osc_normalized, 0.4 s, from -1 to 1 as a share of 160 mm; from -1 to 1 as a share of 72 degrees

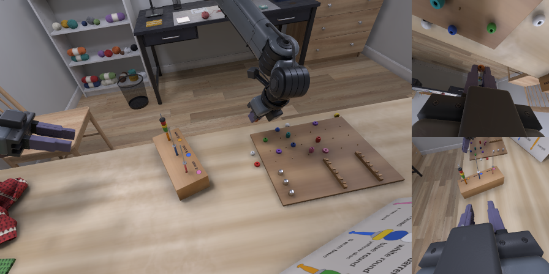R 211 -225 191, 6 85 -52, 100 -7 0, 30. L 178 278 67, -53 -8 -85, 15 -99 0, 13. Base. Camera 648 17 512, -70 14 -70, 29 95 -10

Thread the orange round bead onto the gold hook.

[0.000, 0.000, 0.000, 0.000, 0.000, 0.000, 0.35, -0.018, -0.227, 0.249, 0.033, -0.203, -0.085, 1.00, 0.000, 0.000, 0.000]
